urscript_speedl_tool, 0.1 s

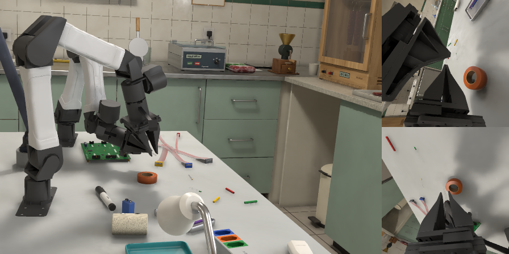R -79 379 1364, 23 95 22, -83 31 -46, 15. L -96 387 1396, 88 16 -46, -24 96 -13, 2. Camera 1277, 1 22 98, 100 -6 0

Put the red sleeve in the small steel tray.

speedl(in_tool([0.033, -0.004, -0.003, 0.00, 0.00, 0.04]), a=5) # right
rq_move(206) # right
speedl(in_tool([0.000, 0.000, 0.000, 0.00, 0.00, 0.00]), a=5) # left
rq_move(253) # left
